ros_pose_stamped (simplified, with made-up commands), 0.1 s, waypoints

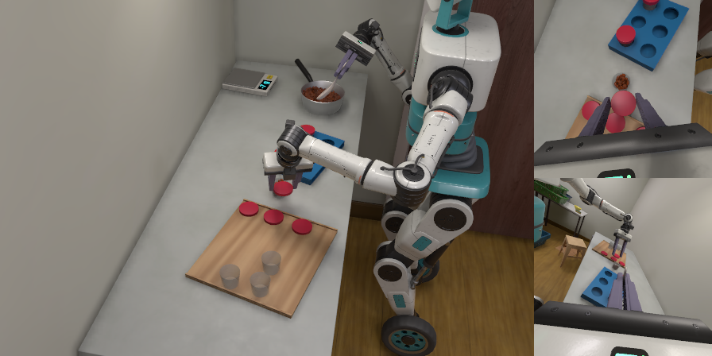R 382 -80 224, 23 95 -23, 91 -12 40, 3. L 457 376 87, 17 -39 -90, -92 -40 0, 58. Base. Camera 186 1555 1091, 20 -75 -63, -96 -27 1
right_pose: {position: {x: 0.3818, y: -0.0796, z: 0.2236}, orientation: {x: -0.502, y: -0.604, z: -0.555, w: 0.273}}
right_gripper: {position: 0.0034}
left_pose: {position: {x: 0.4566, y: 0.3760, z: 0.0867}, orientation: {x: 0.815, y: -0.536, z: 0.182, w: 0.122}}
left_gripper: {position: 0.0577}
base: {forward: 0.0000, left: 0.0000, turn_left: 0.000}

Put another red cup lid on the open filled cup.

right_pose: {position: {x: 0.3820, y: -0.0790, z: 0.2237}, orientation: {x: -0.502, y: -0.604, z: -0.555, w: 0.273}}
right_gripper: {position: 0.0000}
left_pose: {position: {x: 0.4582, y: 0.3702, z: 0.0867}, orientation: {x: 0.813, y: -0.540, z: 0.181, w: 0.121}}
left_gripper: {position: 0.0556}
